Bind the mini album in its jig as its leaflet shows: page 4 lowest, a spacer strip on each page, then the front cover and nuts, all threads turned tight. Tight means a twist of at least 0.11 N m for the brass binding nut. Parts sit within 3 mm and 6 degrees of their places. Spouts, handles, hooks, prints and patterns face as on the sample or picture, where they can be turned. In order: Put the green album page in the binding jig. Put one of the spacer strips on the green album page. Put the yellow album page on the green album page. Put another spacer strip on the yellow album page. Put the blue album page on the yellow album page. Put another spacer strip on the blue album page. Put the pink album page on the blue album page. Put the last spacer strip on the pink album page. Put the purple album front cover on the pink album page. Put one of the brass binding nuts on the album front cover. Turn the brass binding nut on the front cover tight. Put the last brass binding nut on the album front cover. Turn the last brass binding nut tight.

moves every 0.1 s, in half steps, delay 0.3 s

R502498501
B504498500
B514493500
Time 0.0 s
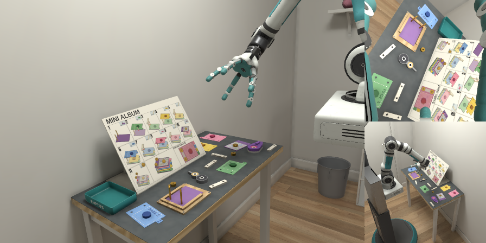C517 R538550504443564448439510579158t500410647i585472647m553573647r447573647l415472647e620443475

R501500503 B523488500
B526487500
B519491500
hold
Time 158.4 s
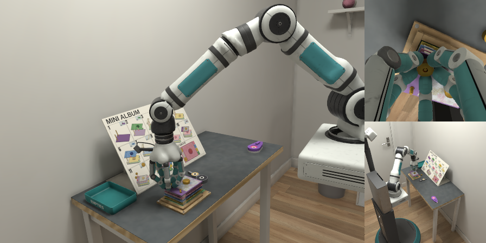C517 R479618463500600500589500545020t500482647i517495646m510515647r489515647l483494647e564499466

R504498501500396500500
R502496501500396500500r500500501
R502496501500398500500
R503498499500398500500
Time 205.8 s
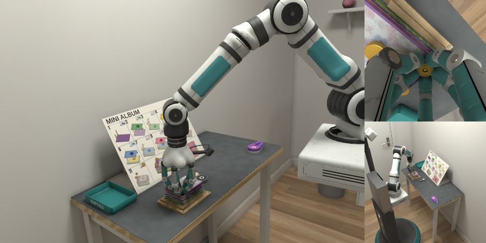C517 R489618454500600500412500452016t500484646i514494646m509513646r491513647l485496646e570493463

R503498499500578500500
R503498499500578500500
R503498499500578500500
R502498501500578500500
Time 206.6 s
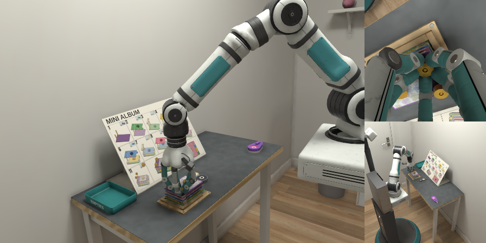C517 R489618454500600500423500564016t500484646i515494647m509513646r490513647l485496646e570493463

R502498501498578499500t500509496i488508493m492490494r508487492l512501494
R502498501500578500500t500508496i490508494m492492494r507488493l510500495
R502498501500578500500t499507496r507489493l510499495
R502498501500578500500t499508496i489509493m491492494r507488493l511498495
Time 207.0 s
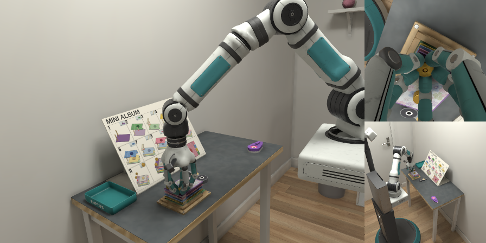C517 R489618454500600500471500596016t500484646i515493647m510512647r490513647l484497647e570493463

R502498501500580500500t499509496i488510492m489491493r507486492l513498494
R503498499500580500500t499510495i487511491m488490492r508485491l514497493
R503498499500578500500m487491492r507485491l514496493
R503498499500578500500i486508491m486492492
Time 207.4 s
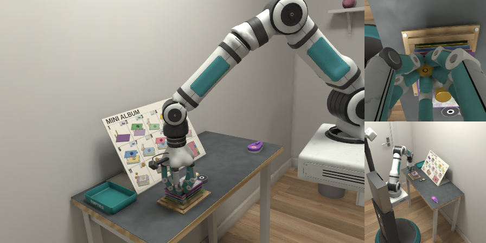C517 R489618454500600500529500596016t500485646i515493647m511512647r492514647l484498646e570494463

R502498501500576500500i486507491m485493492l514494493
R504498501500558500500
R504498501499538502500i489506493m484495492r504483491l512503494
R503498499499530502500
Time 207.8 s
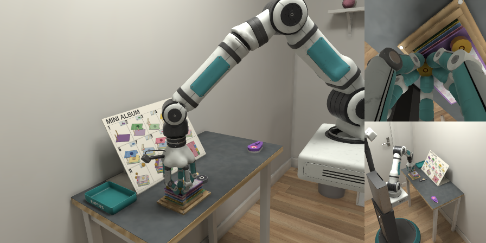C517 R488618454500600500576500565015t500485647i514496646m512510646r493515647l485493646e570494463

R503500499500528500500i493506496m486497494r504481490l513511492
R503500499500526500500i495506496r504479489l513513491
R502500501500524500500i496505497l510512493
R504500501500516500500
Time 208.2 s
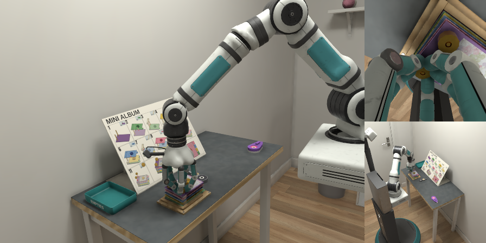C517 R489618454500600500590500544014t500487646i510496644m509509645r492517648l486490647e570493463

Rt500507496i490504494m488498495l510511493
R503500499i493503496m488497495l510512493
Rm490494495r502478490l510513493
R502498501
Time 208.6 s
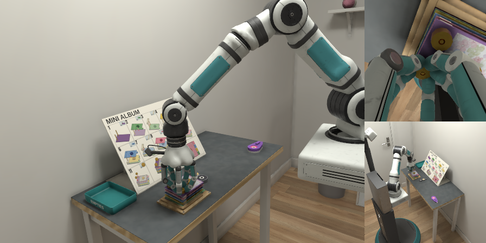C517 R489618455500600500594500534014t500487646i510497644m507511646r493517647l484491647e570493463

Rt500507496i493502496m491494494l511514493
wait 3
Rl512515491
hold
hold
Rt500506497i494502497m492494495r504480490l512512492
Rt500503499i497501499m496497498r503491496l506506497
Rt500499500i500500499m499500500r500499500l500501500
Ri500500499m500501500r499500500l499500500
Ri501500500r499500500
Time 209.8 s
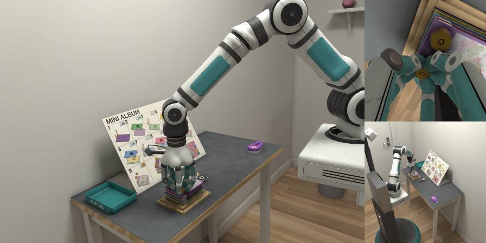C517 R488618455500600500594500534015t500487646i510497645m507512646r493518648l483492647e570493463

Rt500499500i501500500m500501500r498500500l499501500
Ri501500500m501501500r498501500l498500500
Rt500494499i506498499m503505499r496503499l494499499
Rt500492500i509497500m505506499r495502499l495500499
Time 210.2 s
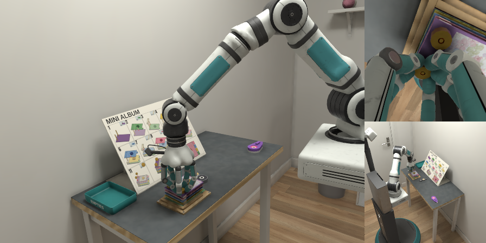C517 R488618455500600500594500534018t500485646i512496645m508513646r493519648l482490648e570493463

Ri510497501m504504500r496500499l497501499
R502496501t500497501i506498502r498498500l500502500
Ri502500502r499498500l501502500
hold
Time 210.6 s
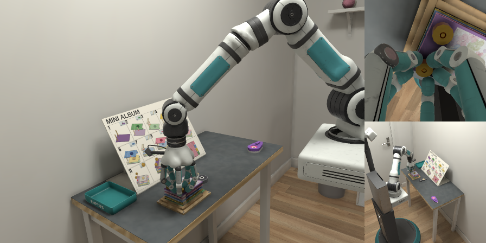C517 R489618455500600500594500534028t500478646i519494645m512517645r488521647l477491647e570493463

hold
R502496501m501501501r499500500
R504484499t500496500i503499500m503504501r497503500l496499500
R504464499499500502500t500493500i507497499m505506500r495506499l493498500
R504436499499500510500t500490500i510496500m506508500r494508500l490497500
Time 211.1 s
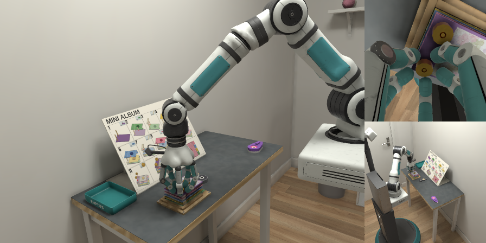C517 R488618455500600500594500534030t500477647i522493647m513518646r487519647l478493647e570493463

R506416500500500517500t500489500i511496500m507509500r493509500l489497500
R513410500498500523500m505507500r495507500
R516418502498500523500l495498500
R528446504499500521500
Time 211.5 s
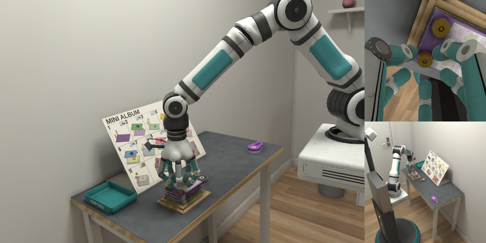C517 R489608455495600499594505534046t500468647i530490647m518525646r482525647l471490647e578487464

R541474504498500516500i501500500
R544494503499500510500
R537502503
R523504502499500502500
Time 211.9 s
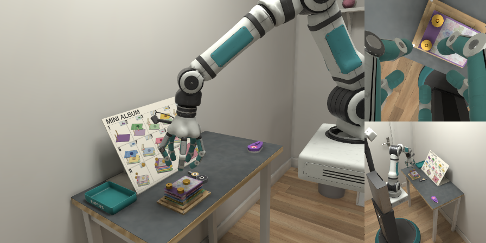C517 R493594455479598498592520534059t500462647i535488647m522530646r478530646l464488647e594479465

hold
hold
hold
hold
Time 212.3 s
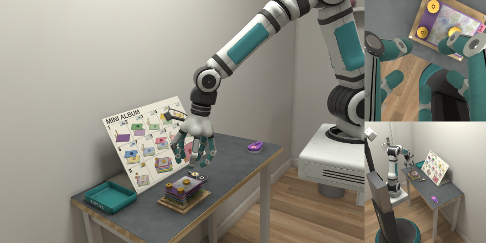C517 R499594455475597497591524533060t500462647i536488647m522530646r478530646l464488647e599477466

hold
hold
hold
hold
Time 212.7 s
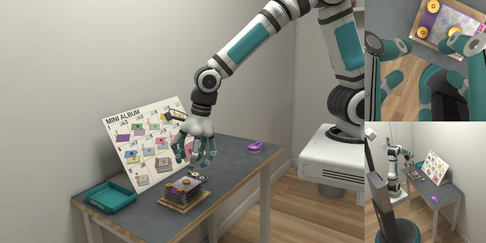C517 R499594455475597497591524533060t500462647i536488647m522530646r478530646l464488647e599477466

hold
hold
hold
hold
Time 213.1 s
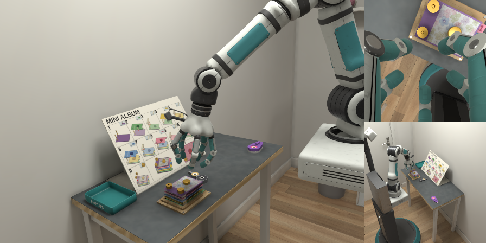C517 R499594455476597497591524533060t500462647i536488647m522530646r478530646l464488647e599477466

done
